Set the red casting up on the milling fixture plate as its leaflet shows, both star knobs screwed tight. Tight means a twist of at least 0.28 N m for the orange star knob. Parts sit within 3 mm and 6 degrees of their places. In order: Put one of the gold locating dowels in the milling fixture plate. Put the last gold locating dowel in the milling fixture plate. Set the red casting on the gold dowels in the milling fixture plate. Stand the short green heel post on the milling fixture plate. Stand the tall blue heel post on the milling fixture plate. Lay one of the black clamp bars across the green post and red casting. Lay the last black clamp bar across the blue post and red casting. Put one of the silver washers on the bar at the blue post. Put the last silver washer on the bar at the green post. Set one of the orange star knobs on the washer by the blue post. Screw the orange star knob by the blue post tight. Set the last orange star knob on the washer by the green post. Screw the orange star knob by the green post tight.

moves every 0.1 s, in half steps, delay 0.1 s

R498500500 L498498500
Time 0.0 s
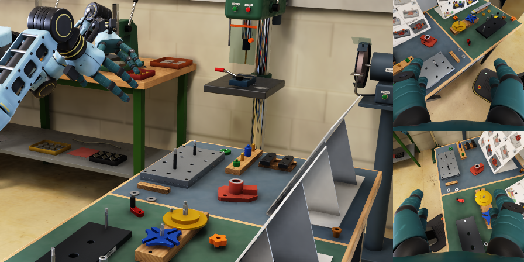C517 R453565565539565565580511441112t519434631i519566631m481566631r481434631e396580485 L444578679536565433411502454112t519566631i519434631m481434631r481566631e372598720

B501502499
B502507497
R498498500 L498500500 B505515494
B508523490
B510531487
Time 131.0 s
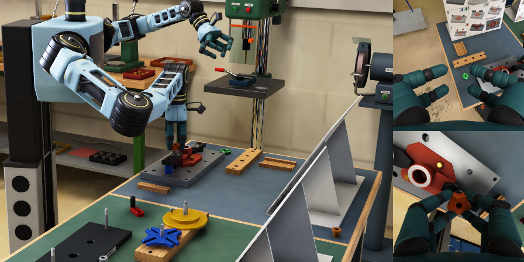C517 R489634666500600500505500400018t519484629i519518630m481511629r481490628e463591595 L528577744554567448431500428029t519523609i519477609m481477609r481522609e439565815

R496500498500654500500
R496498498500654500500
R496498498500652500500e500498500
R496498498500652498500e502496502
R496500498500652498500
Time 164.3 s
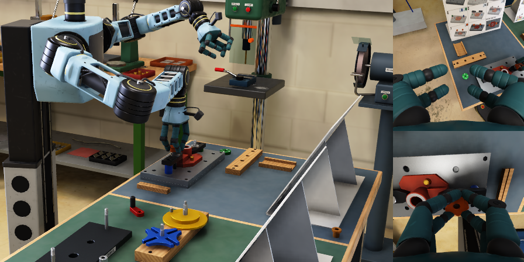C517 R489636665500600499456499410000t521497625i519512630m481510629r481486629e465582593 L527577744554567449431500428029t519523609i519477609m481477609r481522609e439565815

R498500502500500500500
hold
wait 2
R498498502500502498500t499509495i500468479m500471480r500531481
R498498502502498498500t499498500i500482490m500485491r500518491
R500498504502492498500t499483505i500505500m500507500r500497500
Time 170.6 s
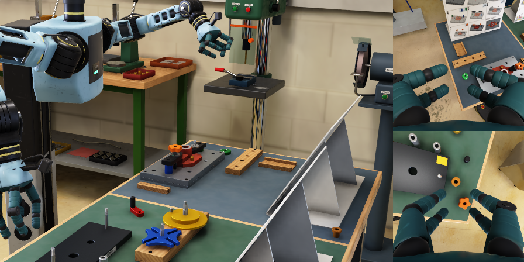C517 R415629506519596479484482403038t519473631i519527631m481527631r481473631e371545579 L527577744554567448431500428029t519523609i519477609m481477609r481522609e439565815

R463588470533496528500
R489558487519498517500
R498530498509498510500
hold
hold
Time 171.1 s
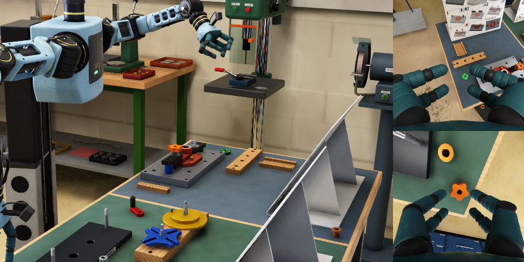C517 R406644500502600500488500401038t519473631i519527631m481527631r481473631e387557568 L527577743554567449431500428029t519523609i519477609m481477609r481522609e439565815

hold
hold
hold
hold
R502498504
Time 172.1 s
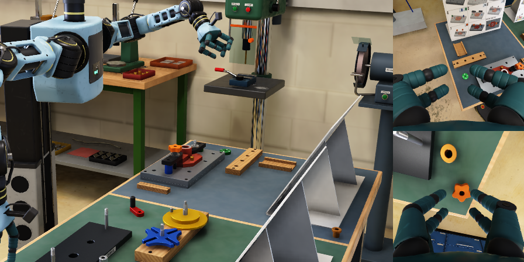C517 R407644501500600500488500401038t519473631i519527631m481527631r481473631e387557568 L527577743554567449431500428029t519523609i519477609m481477609r481522609e439565815

hold
R500512494
R503524488500498500500
R505538488
R502544492
R502540496
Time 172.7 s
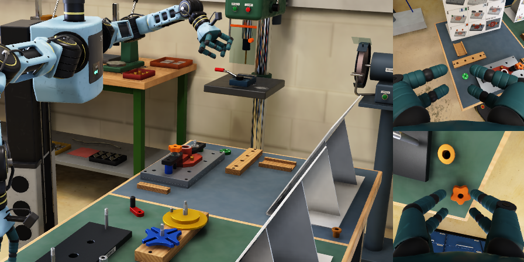C517 R407647500500600501489501401038t519473631i519527631m481527631r481473631e390560566 L527577744554567449431500428029t519523609i519477609m481477609r481522609e439565815

R500532500498500500500t500505500i500495500m500494500r500505500
Ri500490500m500490500r500510500
R498508502t500505500i500496500m500495500r500505500
Rt500505500i500495500m500495500r500505500
Rt500505500i500496500m500497500r500503500
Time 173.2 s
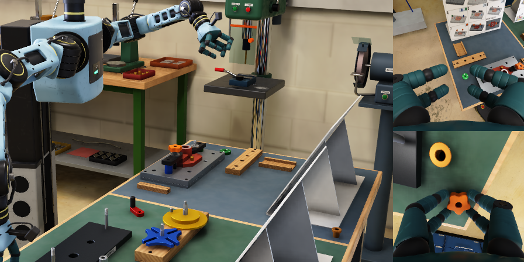C517 R407654499500600500489500401027t519477631i519521631m481521631r481480631e393563565 L527577743554567449431500428029t519523609i519477609m481477609r481522609e439565815

Rt500504499i500494499m500494499r500506499
Rt500512495i500480492m500480492r500519492
Rt500515494i500476490m500477490r500522490
Rt500512495i500480491m500484493r500516493
Rt500515495i500477490m500485493r500515494
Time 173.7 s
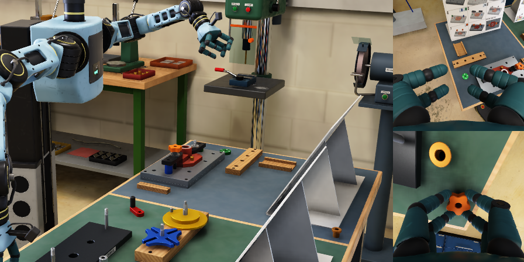C517 R407654499500600500489500401020t519482630i519518630m481511629r481489628e393563565 L527577743554567449431500428029t519523609i519477609m481477609r481522609e439565815

Rt500514495m500486494
Ri500478491m500487494r500513495
Rt499512496i500480492m500488495r500512495
Ri500481493m500489496r500510496
R496496502t499511496i500482493m500490496
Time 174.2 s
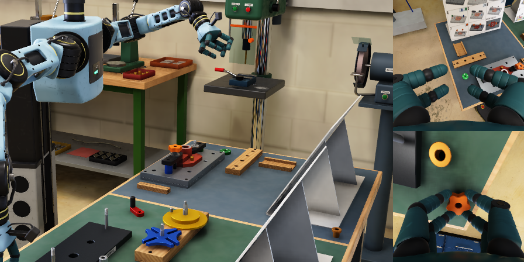C517 R407654499500600500489500401020t519482630i519518631m481511629r481489629e393563565 L527577743554567449431500428029t519523609i519477609m481477609r481522609e439565815

Rm500490496r500509496
Rt500510497i500483494m500491496r500508497
Ri500484494r500507497
Rt500509497m500492497
hold
R500482502i500485494m500493497
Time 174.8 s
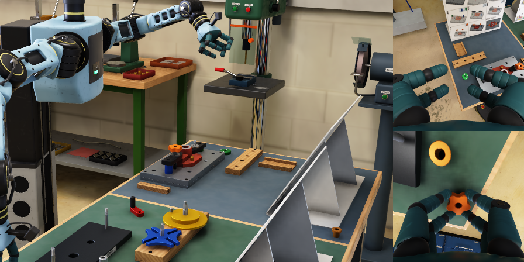C517 R407654499500600500489500401020t519482630i519518631m481512629r481488629e393563565 L527577743554567449431500428029t519523609i519477609m481477609r481522609e439565815

R498454504498498498500
R505418510488492493500e435448527
R517382521475480487500e399424549
R544370536463470478500t500510497i500483493m500491496r500508497
R573376556457464472500t500512496i500481492m500489495r500510496
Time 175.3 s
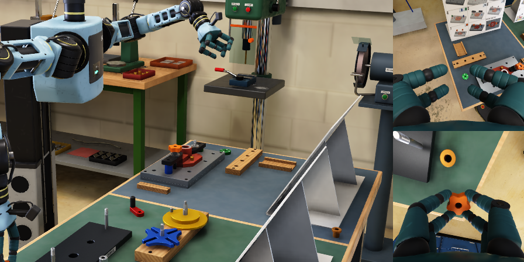C517 R409642501504600493494494400020t519482630i519518631m481512629r481488629e385556569 L527577743554567449431500428029t519523609i519477609m481477609r481522609e439565815

R602404573458462468500t500513495i500479491m500487494r500512495
R624438586462462464500
R633466593468460460500m500488495
R637484595472460459500
R637494597478460457500e473516519
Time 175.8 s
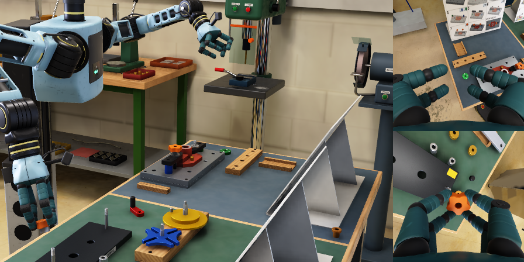C517 R430626514530591471515466407019t519482630i519518631m481511629r481489629e369543581 L527577744554567449431500428029t519523609i519477609m481477609r481522609e439565815

R637498597482460457500e484528505
R639500597486458457500
R639502597490458459500
R639502595496458468500
R639500593499458478500
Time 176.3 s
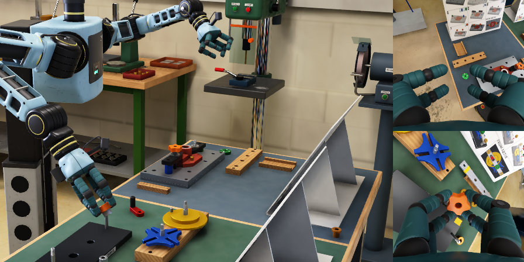C517 R458625533560575474527449418019t519482630i519518631m481511629r481489629e366547582 L527577744554567449431500428029t519523609i519477609m481477609r481522609e439565815

R641500593503460488500e559534447
R641498593504460494500
R641498595502460496500
R639498595500460498500
R637498597498462498500
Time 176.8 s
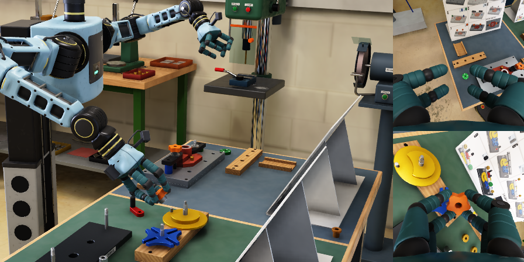C517 R486625551570571492545448427019t519482630i519518631m481511629r481489629e378553572 L527577744554567449431500428029t519523609i519477609m481477609r481522609e439565815

R635498601498462498500
R627498609498464498500
R614498620500464498500
R593498633500462500500
R573498648502460500500
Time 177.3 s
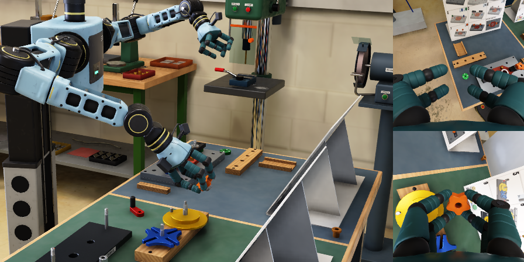C517 R511625572570571510561447441019t519482630i519518631m481511629r481489629e399559564 L527577744554567449431500428029t519523609i519477609m481477609r481522609e439565815

R548498657504460500500
R526498664508460500500
R506498664508458502500
R490498666510458505500
R482498665508456506500
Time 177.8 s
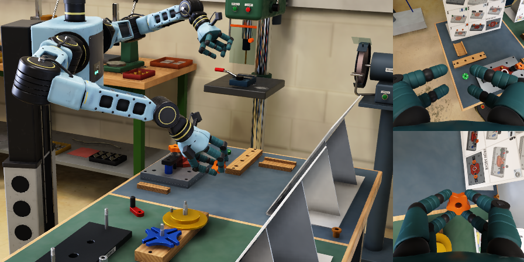C517 R519625604564571530576450459019t519482630i519518631m481511629r481489629e413565563 L527577744554567449431500428029t519523609i519477609m481477609r481522609e439565815

R477498667505458512500e572518508
R475496667497458520500
R475496667489458525500
R475496667480458529500
R477496667474460531500
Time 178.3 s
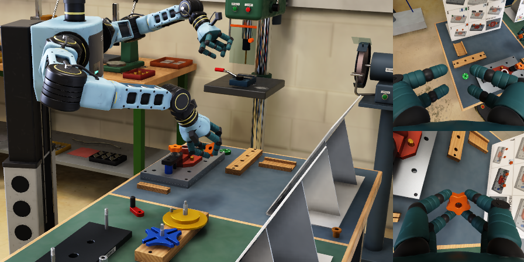C517 R515625637544577546590459482019t519482630i519518631m481511629r481489629e428568565 L527577744554567449431500428029t519523609i519477609m481477609r481522609e439565815

R477494667467462528500e662504586
R475494669463462528500e666494613
R475494669459462524500
R473496669455462522500t499512496i501478490
R473500669453462520500
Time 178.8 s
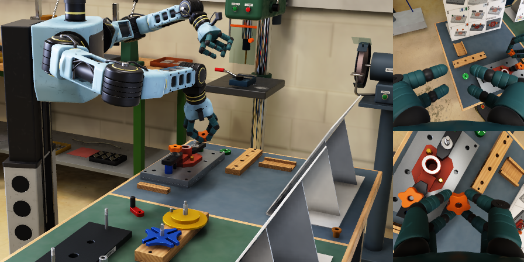C517 R510625669516593533596478515019t519482630i519518631m481511629r481489629e459570582 L527577744554567449431500428029t519523609i519477609m481477609r481522609e439565815

R471508669451462518500
R474522649453466514500
R478538613462470508500
R484542569472480505500
R490530532486488501500
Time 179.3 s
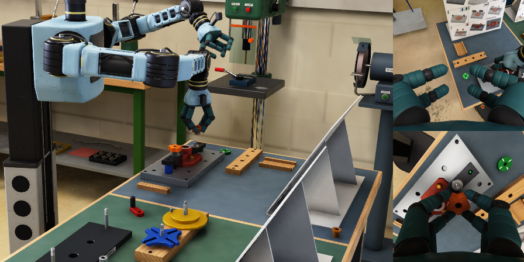C517 R506630698501600504591498541019t519482630i519517630m481511629r481489629e479567621 L527577745554567449431500428029t519523609i519477609m481477609r481522609e439565815

hold
hold
Rt500508498i501484494m501494498r501506498
hold
hold
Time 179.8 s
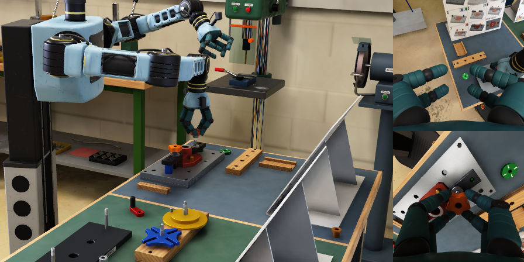C517 R505632700500600500590500544020t519481631i519518630m481512629r481488629e480568628 L527577744554567449431500428029t519523609i519477609m481477609r481522609e439565815

Ri501485494m501494498r501506498
R498500496
R498502494i501486495m501496499r501505499
Rt500508498i501487495r501504498
Rt500507498m501497499
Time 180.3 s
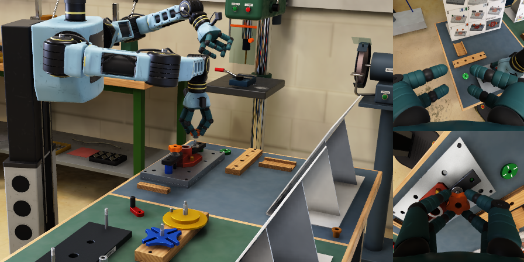C517 R505633700500600500590500544020t519481631i519517630m481512630r481488630e480568628 L527577744554567449431500428029t519523609i519477609m481477609r481522609e439565815

Rt500506498i501488496m501497499r501503498
Ri501489496m501498499r501503499
Rm501498499r501503499
Rt499507498m501497499r501504499
R496502498t499508498i501488496m501496499r501505499
R494508500500500502500i501487495m501496498r501506498
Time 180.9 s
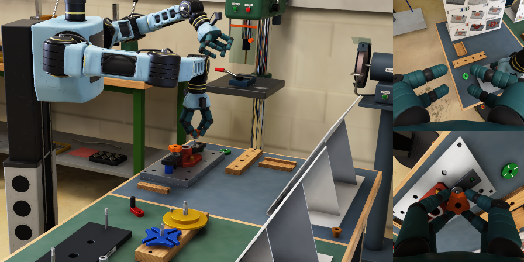C517 R505633700500600500590500544020t519481631i519518630m481512630r481487630e480568628 L527577744554567449431500428029t519523609i519477609m481477609r481522609e439565815

R494514500m501496498r501505498
R496516500t500507498i501488496
Rt500506498m501497499r501503499
R498506498t500507498i500489496
Rm501498499
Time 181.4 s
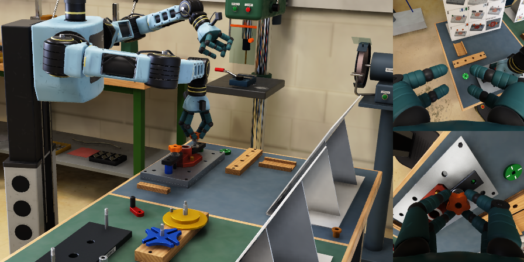C517 R505635700499600500590501544021t518481631i519518631m481512629r481488630e480570629 L527577744554567448431500428029t519523609i519477609m481477609r481522609e439565815

hold
hold
R496504498
R496510498
R498514498
R498512498
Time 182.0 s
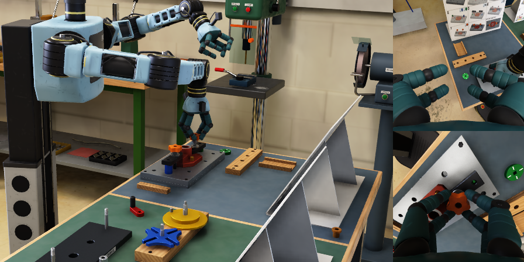C517 R505637700499600500590501544021t519481631i519518631m481513629r481488630e480570629 L527577744554567449431500428029t519523609i519477609m481477609r481522609e439565815

hold
hold
hold
R498498500500544500500t500509497i500486494m500494498r500506497
R498498500500586500500t500515494i500477490m500486494r500515493
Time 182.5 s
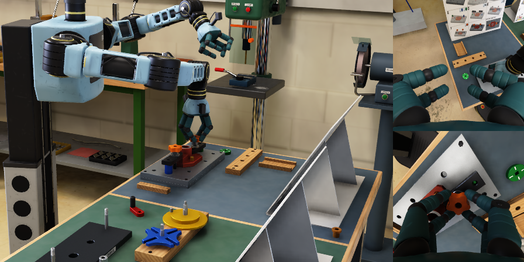C517 R505638700499600500590501544021t519481631i519518631m481513629r481488630e480571629 L527577744554567448431500428029t519523609i519477609m481477609r481522609e439565815

R498498500500622500500t500519492i500472485m500479490r500521489
R498498498500636500500t500522490i500468482m500476487r500524486
R498498500500640498500t500524488i500464478m500473484r500528483
R498498500500642498500t500526486i500462475m500470481r500530480
R498498500500642498500
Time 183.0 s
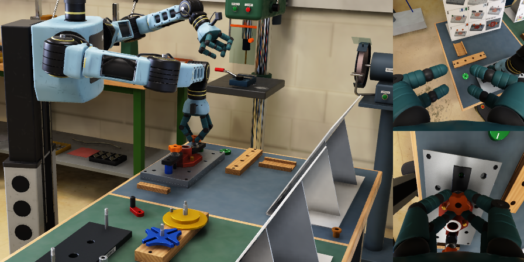C517 R504638700499600500594501465018t519482630i519517630m481511629r481489629e480572629 L527577744554567448431500428029t519523609i519477609m481477609r481522609e439565815

R498498500500642500500t499526487i500461474r500531480
R500496500500642500500i500460473m500469480r500531479
R500496500500644500500
R500496500500644500500
R500496498500642500500
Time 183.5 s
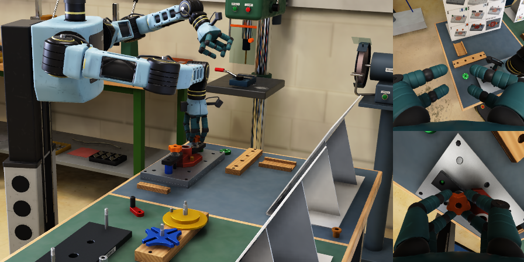C517 R504638700499600500524500403018t519482630i519517630m481511629r481490629e479573629 L527577744554567449431500428029t519523609i519477609m481477609r481522609e439565815

R500496498500642500500i500461474r500530480
R500496498500642500500
R500496498500642500500
R500496498500642500500
R500496498500642500500
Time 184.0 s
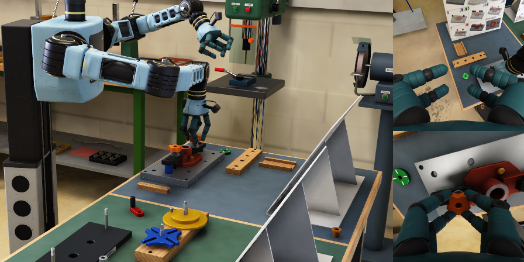C517 R504638700499600500433500426018t519482630i519517630m481511629r481490629e479575628 L527577744554567448431500428029t519523609i519477609m481477609r481522609e439565815

R500496498500644500500
R500496498500644500500
R500496498498644500500
R500496498498642500500
R498496498498642500500
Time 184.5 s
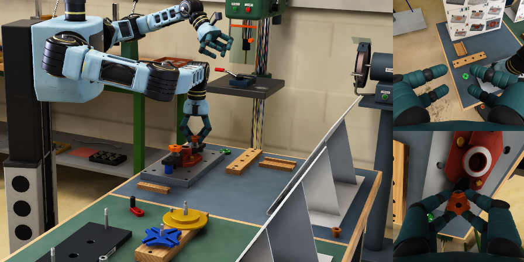C517 R504638700499600500401499514018t519482630i519517630m481511629r481490629e479577628 L527577744554567448431500428029t519523609i519477609m481477609r481522609e439565815

R498496498500642500500
R498496498500642500500
R498496498500642500500
R498496498500636500500t500520491i500469482m500476486r500523486
R498496498500600500500t500507498i500488496m500491497r500508497
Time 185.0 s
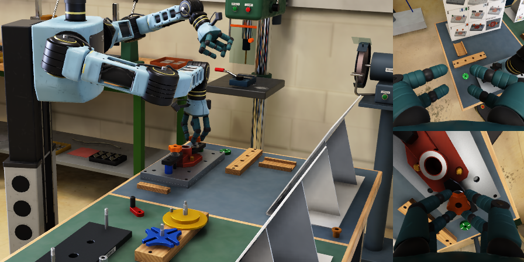C517 R505638700500600500455500589018t519482630i519517630m481511629r481490629e478580628 L527577744554567448431500428029t519523609i519477609m481477609r481522609e439565815

R498496498500558498500t500499500i500501500m500501500r500499500
Rt500497500i500503500m500503500r500497500
Rt500496500i500505500m500505500r500496500
Rt499490500i500511500m500515501r500485501
Rt499489500m500516501r500482501
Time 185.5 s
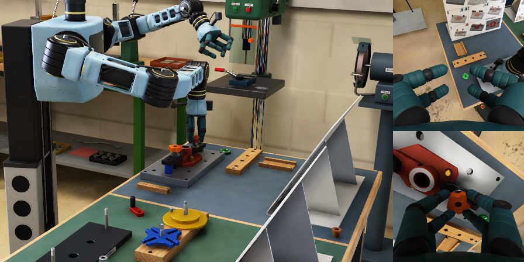C517 R505638700500600500488500599027t519478630i519521631m481515630r481486629e478581628 L527577744554567448431500428029t519523609i519477609m481477609r481522609e439565815

Rt500495500i500506500m500512501r500487501
hold
hold
R496500498500458500500
R496500498500414500500
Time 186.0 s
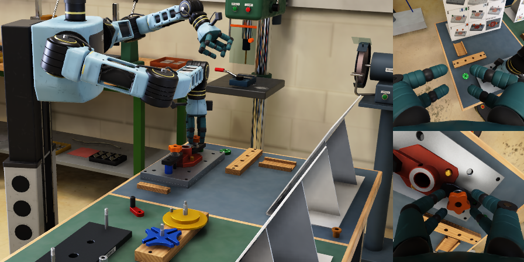C517 R505638700500600500488500599041t519471631i519529631m481528631r481471630e478581628 L527577744554567448431500428029t519523609i519477609m481477609r481522609e439565815

R496498498500378500500
R498498498500366500500
R498498498500362500500
R498500498498360500500
R498498498498360500500
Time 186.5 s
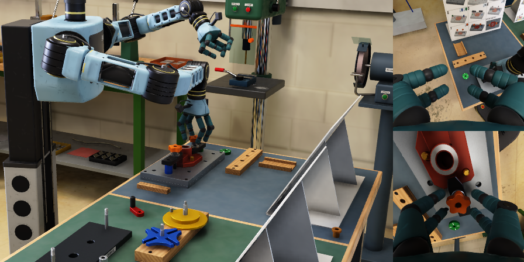C517 R504638700500600500420500560041t519471631i519529631m481528631r481471630e478579628 L527577744554567448431500428029t519523609i519477609m481477609r481522609e439565815

R498498498500360500500
R498498498500360500500
R498498498500360500500
R498498498500360500500
R498498498500360500500
